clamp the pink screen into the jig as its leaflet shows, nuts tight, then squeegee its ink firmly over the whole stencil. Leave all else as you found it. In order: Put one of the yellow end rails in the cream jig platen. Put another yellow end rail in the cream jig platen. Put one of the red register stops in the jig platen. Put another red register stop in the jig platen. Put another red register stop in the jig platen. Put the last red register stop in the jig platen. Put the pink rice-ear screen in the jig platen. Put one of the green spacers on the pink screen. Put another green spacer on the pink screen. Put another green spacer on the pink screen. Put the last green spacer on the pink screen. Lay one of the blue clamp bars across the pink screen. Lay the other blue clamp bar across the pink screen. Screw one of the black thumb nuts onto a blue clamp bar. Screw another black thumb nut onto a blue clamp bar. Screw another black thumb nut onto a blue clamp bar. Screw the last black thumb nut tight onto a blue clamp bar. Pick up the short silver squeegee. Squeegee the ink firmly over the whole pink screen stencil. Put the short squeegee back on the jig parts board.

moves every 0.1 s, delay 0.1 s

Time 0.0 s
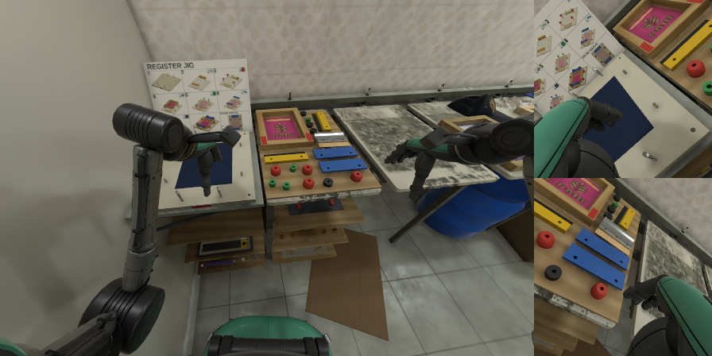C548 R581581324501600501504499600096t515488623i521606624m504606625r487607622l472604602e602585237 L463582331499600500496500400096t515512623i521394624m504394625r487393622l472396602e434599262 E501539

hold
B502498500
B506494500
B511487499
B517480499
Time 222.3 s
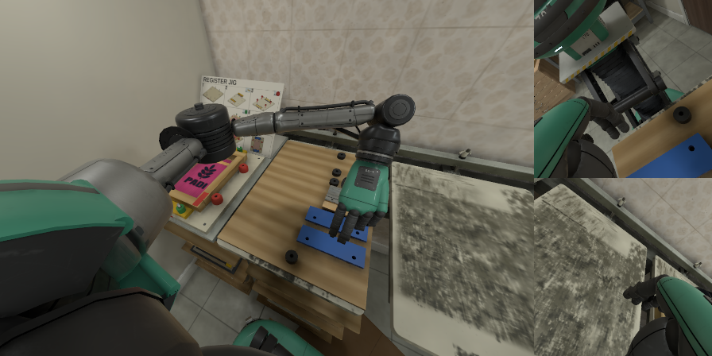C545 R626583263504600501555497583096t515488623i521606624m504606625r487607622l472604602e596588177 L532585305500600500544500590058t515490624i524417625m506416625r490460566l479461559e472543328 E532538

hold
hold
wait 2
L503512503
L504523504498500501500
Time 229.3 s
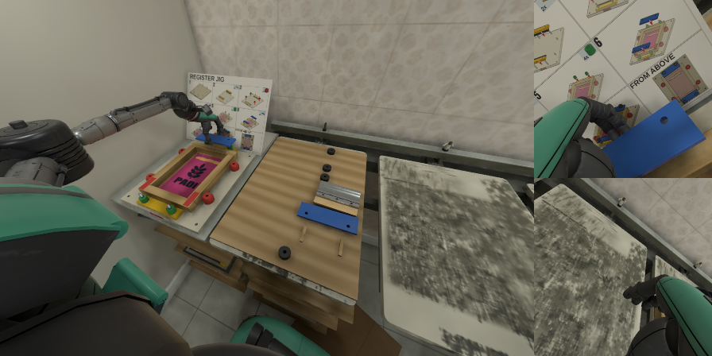C545 R625582267504600501553497585096t515488623i521606624m504606625r487607622l472604602e598588180 L440599415501600502459503409048t515485624i524422625m506421625r490457556l478458551e410540313 E530538

hold
L503502499
L502503499501499501500
L501505499
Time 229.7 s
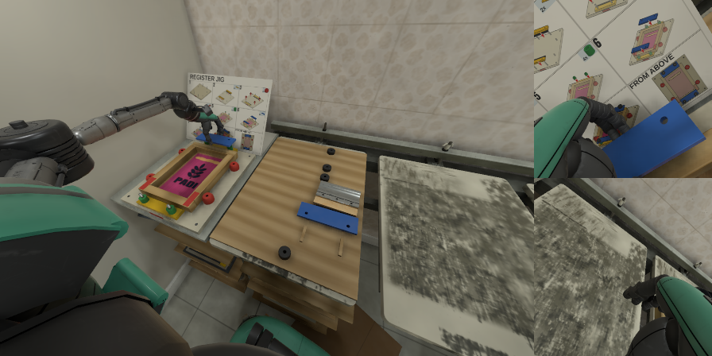C545 R625582267504600501553497585096t515488623i521606624m504606625r487607622l472604602e598588180 L440599415501600503459503409048t515485624i524422625m506421625r490457556l478458551e410540313 E530538

L501505498501499501500
L502505498
L503505498
L503506499
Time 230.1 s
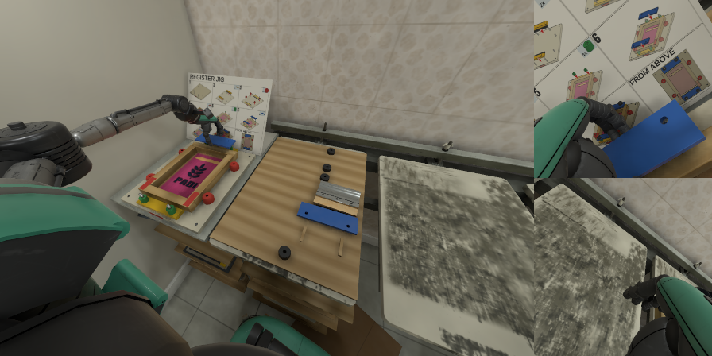C545 R625582267504600501553497585096t515488623i521606624m504606625r487607622l472604602e598588180 L439601415500600504460504408048t515485624i524422625m506421625r490457556l478458551e409540312 E530538

L503506499499500500500
L503507499498500501500
L503507499497500502500
L504507499496500502500
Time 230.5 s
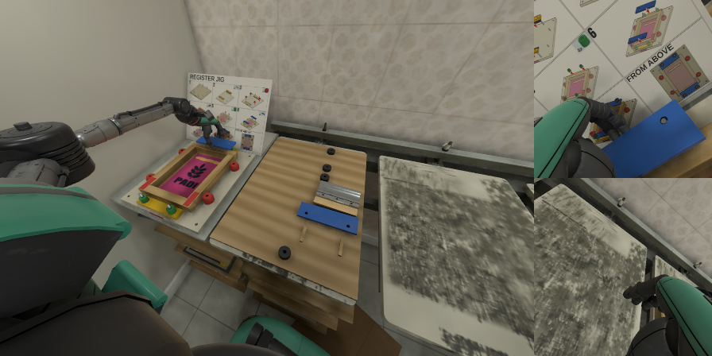C545 R625582267504600501553497585096t515488623i521606624m504606625r487607622l472604602e598588180 L439603415499600503460502408048t515485624i524422625m506421625r490457556l478458551e410541313 E530538

L504506499497500501500
L504504499498500501500
L503504499
L503504499499500500500
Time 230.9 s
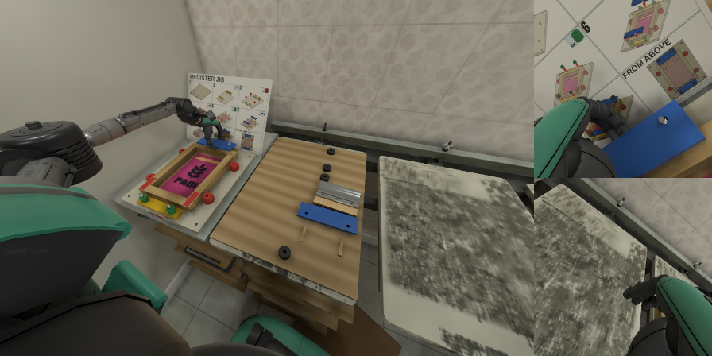C545 R625582267504600501553497585096t515488623i521606624m504606625r487607622l472604602e598588180 L439605415498600500460499408048t515485624i524422625m506421625r490457556l478458551e412542314 E530538

hold
L502500499500500500500
hold
hold
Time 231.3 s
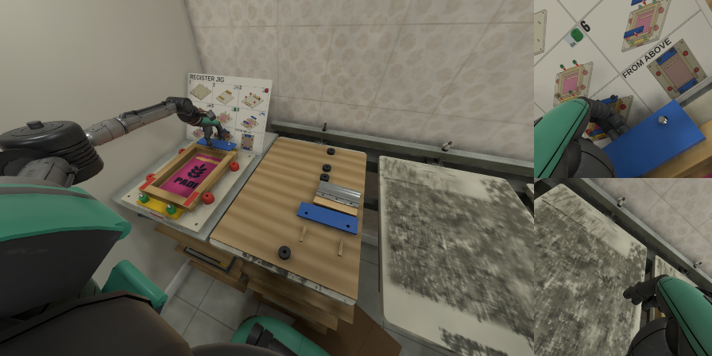C545 R625583267504600501553497585096t515488623i521606624m504606625r487607622l472604602e598588180 L439605415498600499461498408048t515485624i524422625m506421625r490457556l478458551e412542315 E530538

L503501499
hold
L504502499t502483497i499509499m500508498
L504503498t500498500i500501500m500501500
Lt500501500i500499500m500499500
Lt500501500i500498500m500499500
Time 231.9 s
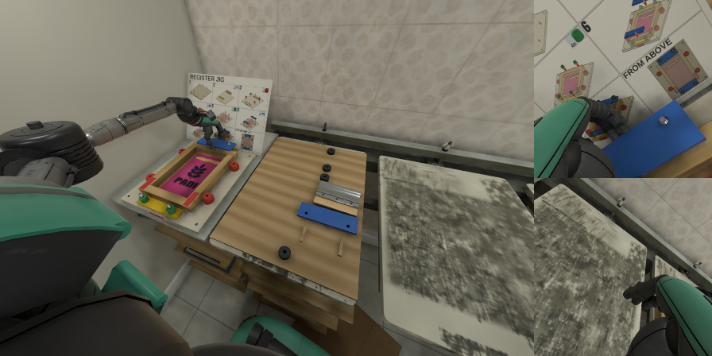C545 R625582267504600501553497585096t515488623i521606624m504606625r487607622l472604602e598588180 L439605415498600500461499408050t515486624i524421626m506421625r490457556l478458551e412542315 E530538

L503504498t501502500i500498500m500498500
Lt501503500i500498500m500498500
Lt501507500i500496500m500495500r500501502l500501501
Lr500502506l501502505
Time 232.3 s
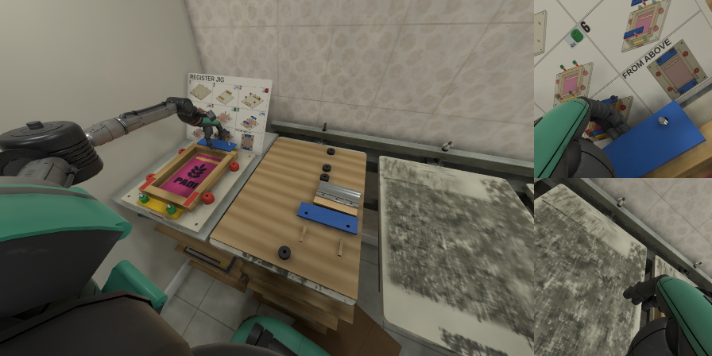C545 R625582267504600501553497585096t515488623i521606624m504606625r487607622l472604602e598588180 L439605415498600500461499408054t515487624i524418626m506418625r490457556l478458551e412542315 E530538

Li500499500m500499500r500501504l500501504
Lr500503504l500501503
L503495499t500500501r500502504l500500502
L503482498
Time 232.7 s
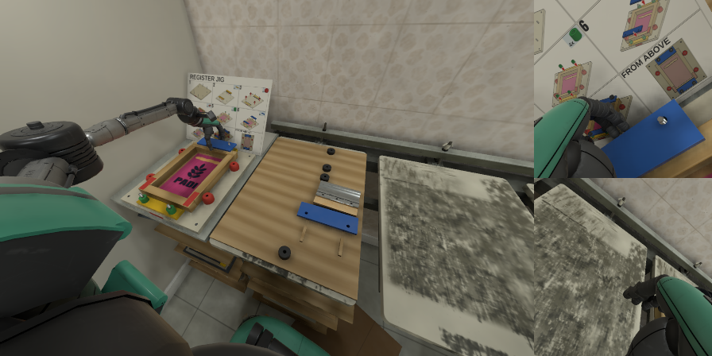C545 R625582267504600501553497585096t515488623i521606624m504606625r487607622l472604602e598588180 L439605415498600499461499408062t515492624i524416626m506415625r490459561l478460555e412542314 E530538

L510470493t500498501l501500502
L521466483t500498500r500500502
L535472472l500500502
L545486461r500499501l500500502
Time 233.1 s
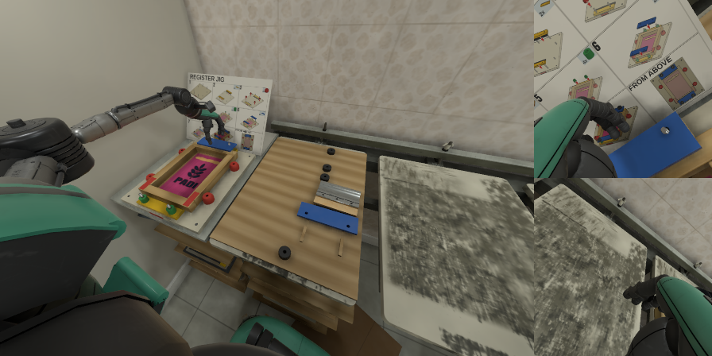C545 R625582267504600501553497585096t515488623i521606624m504606625r487607622l472604602e598588180 L443595412498600500461499408060t515491625i524416626m506416626r490461564l478460557e409539312 E530538

L552497455r500499501
L554503453500501500500
L555503454
L554504454
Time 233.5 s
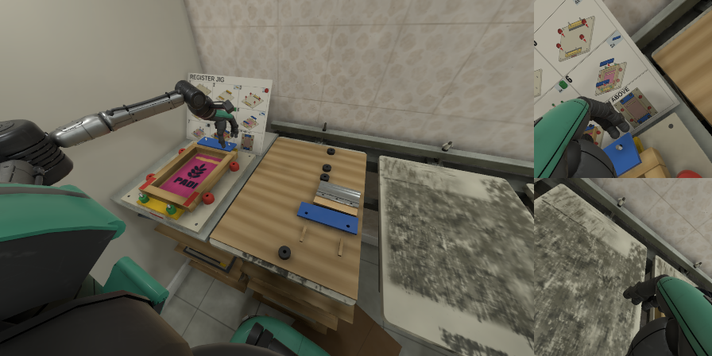C545 R625582267504600501553497585096t515488623i521606624m504606625r487607622l472604602e598588180 L461591395498600501460500408060t515491625i524416626m506416626r490460566l478460559e404538308 E530538

L554503454499500499500
L554504454
L554503454e499497499
L554503455
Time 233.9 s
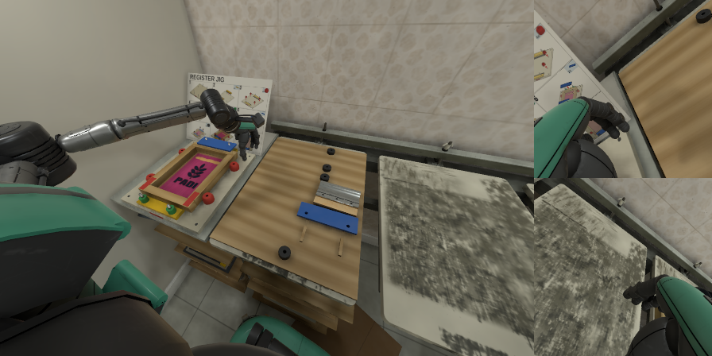C545 R625582267504600501553497585096t515488623i521606624m504606625r487607622l472604602e598588180 L482591376499600501460501408060t515491625i524416626m506416626r490460566l478460559e406539309 E530538

L554502455500501500500
L554503455
L553502456
L553503456500500499500e517503510
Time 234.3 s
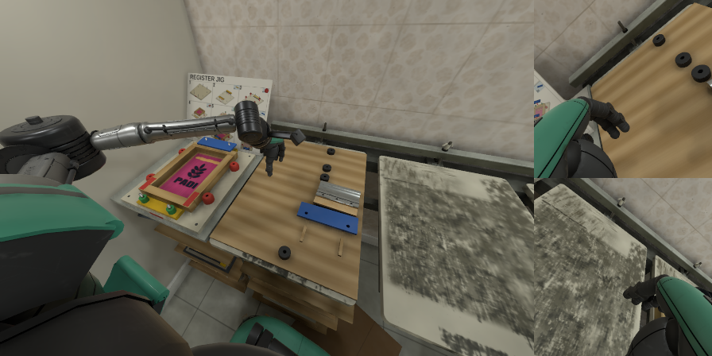C545 R625582267504600501553497585096t515488623i521606624m504606625r487607622l472604602e598588180 L503592356500600501460501408060t515491625i524416626m506416626r490460566l478460559e416541317 E530538

L553503456e521502511
L554502456e527502512
L551506458500501500500
L547513463
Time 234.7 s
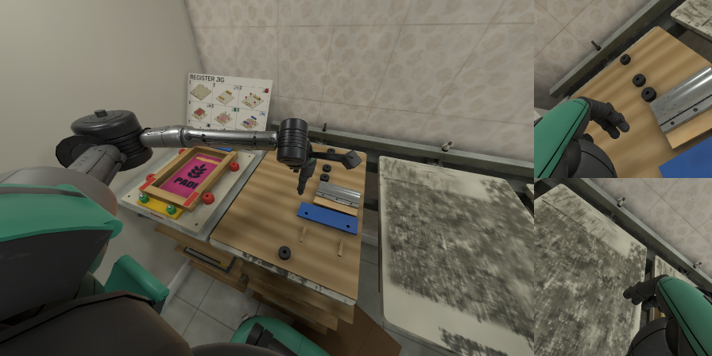C545 R625583267504600501553497585096t515488623i521606624m504606625r487607622l472604602e598588180 L524592337501600502460502408060t515491625i524416626m506416626r490460566l478460559e435543325 E530538

L536523471
L521531484
L509535495500500499500
L503534500e475509495
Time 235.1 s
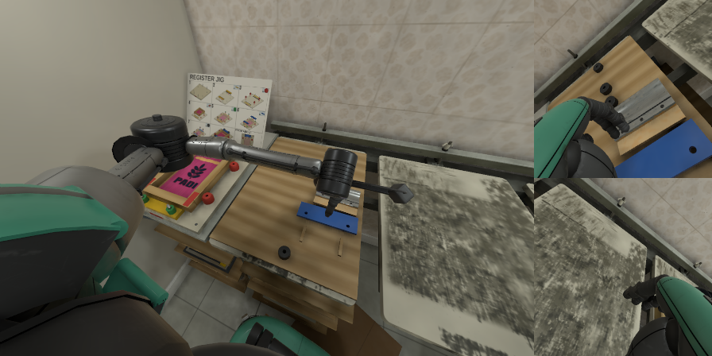C545 R624583267504600501553497585096t515488623i521606624m504606625r487607622l472604602e598588180 L537600324500600502459502409060t515491625i524416626m506416626r490460566l478460559e452549327 E530538

L502527501e475504496
L502515501
hold
hold
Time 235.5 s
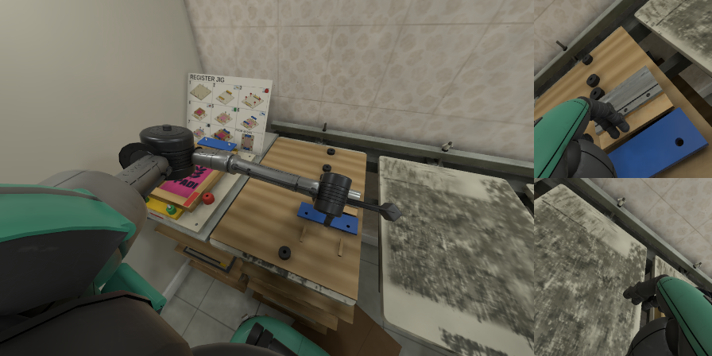C545 R625583267504600501553497585096t515488623i521606624m504606625r487607622l472604602e598588180 L538610324501600502459502409060t515491625i524416626m506416626r490460566l478460559e452553326 E530538

hold
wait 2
L502503503
hold
hold
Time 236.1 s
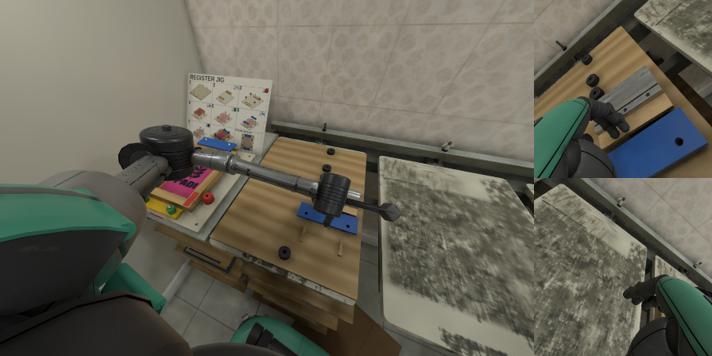C545 R625583267504600501553497585096t515488623i521606624m504606625r487607622l472604602e598588180 L538610325501600502459502409060t515491625i524416626m506416626r490460566l478460559e452553326 E530538

hold
L501503500
L499504496
L499505495
L500505497
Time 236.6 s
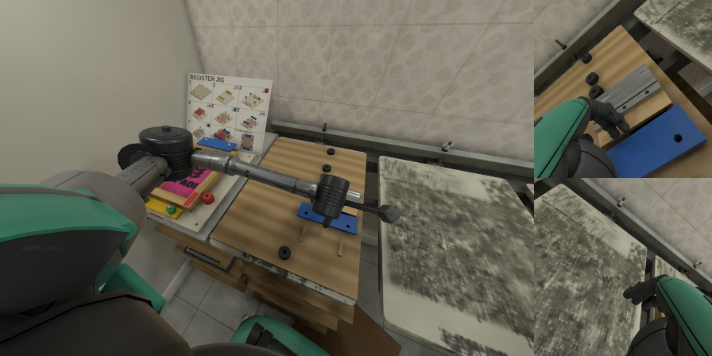C545 R625583267504600501553497585096t515488623i521606624m504606625r487607622l472604602e598588180 L537611323501600502459502409060t515491625i524416626m506416626r490460566l478460559e452554326 E530538

L502504500
hold
L503503502
hold
L502504501
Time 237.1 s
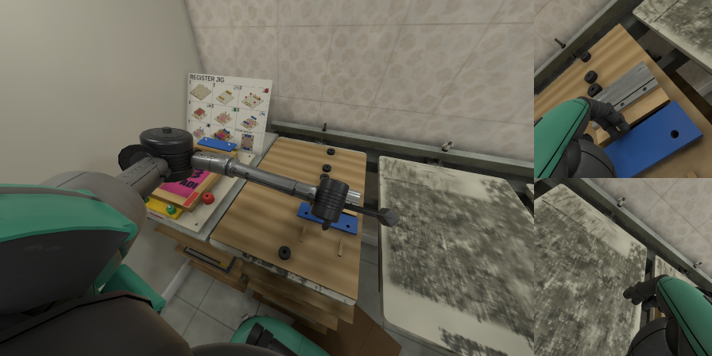C545 R625583267504600501553497585096t515488623i521606624m504606625r487607622l472604602e598588180 L537611323501600502459502409060t515491625i524416626m506416626r490460566l478460559e452554326 E530538

L501504499
L500504498
L500503498
L501503497
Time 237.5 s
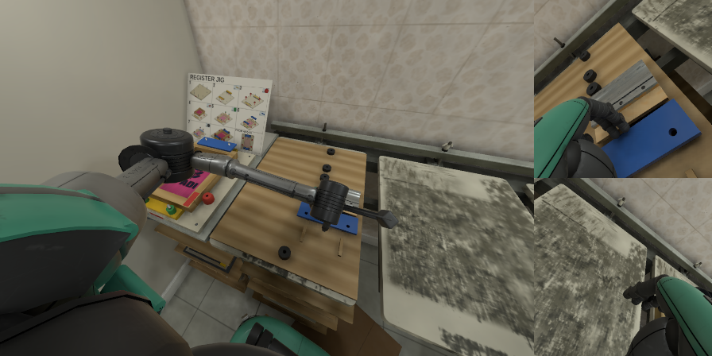C545 R625583267504600501553497585096t515488623i521606624m504606625r487607622l472604602e598588180 L536612322501600502459502409060t515491625i524416626m506416626r490460566l478460559e452555326 E530538

L501504497
L500504497
L500504498m500501500
L500504498
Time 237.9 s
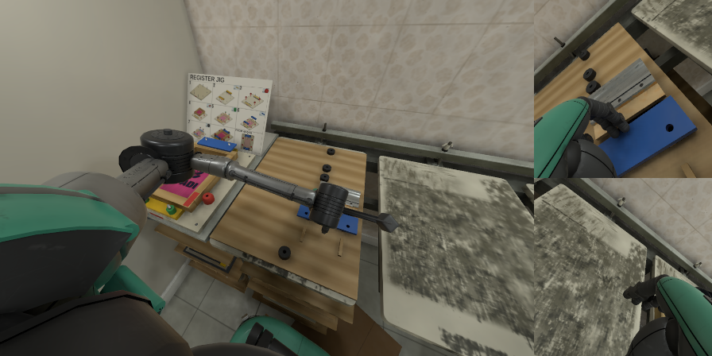C545 R625583267504600501553497585096t515488623i521606624m504606625r487607622l472604602e598588180 L536612321501600502459503409060t515491625i524416626m506415625r490460566l478460559e451555326 E530538

Lm500502500
hold
Lm500502500
hold
L502503502m500503500
L503502504
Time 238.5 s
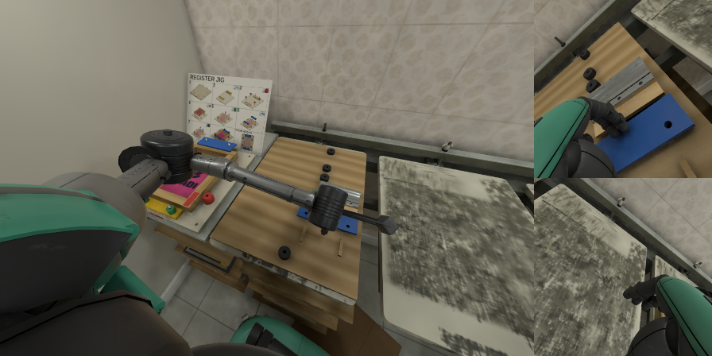C545 R625583267504600501553497585096t515488623i521606624m504606625r487607622l472604602e598588180 L535612320501600503459503409060t515491625i524416626m506415625r490460566l478460559e451555326 E530538

L505503507
L506504510
L506505510
Lm499498501
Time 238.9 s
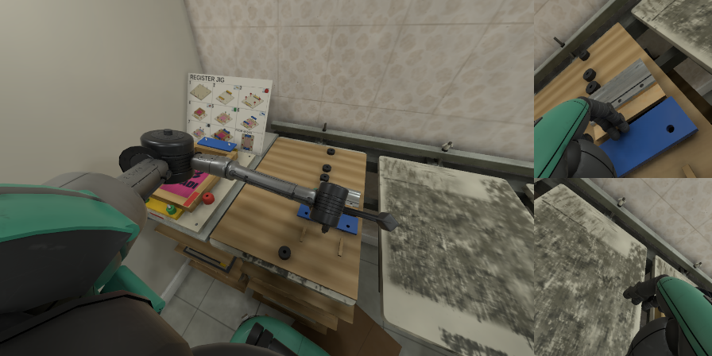C545 R625583267504600501553497585096t515488623i521606624m504606625r487607622l472604602e598588180 L536612322501600502459503409058t515491625i524417625m506419625r490460566l478460559e452555326 E530538

L503506503
Lm500495502
L501505502m500494502
Lm500493502
L502504502m500492502
Lm500492501
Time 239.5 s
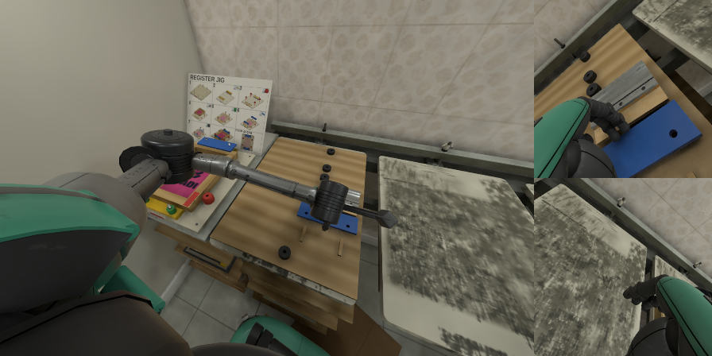C545 R625583267504600501553497585096t515488623i521606624m504606625r487607622l472604602e598588181 L537613323501600503459503409057t515490625i524417626m506420625r490460566l478460559e452555326 E530538

L502505502m501492501
Lm501498500
Lm500502500
hold
